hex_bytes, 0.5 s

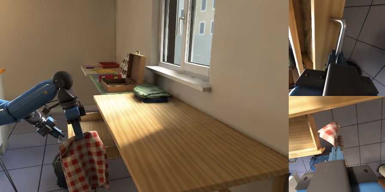R -246 374 822, 20 98 6, 33 -1 -95, 4. L -457 544 1180, 67 70 24, -66 71 -24, 12. Base. Camera 1264, 0 25 97, 100 -2 0

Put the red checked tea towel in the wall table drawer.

800800800800800800EE97F98F4707800800800E2D800800800
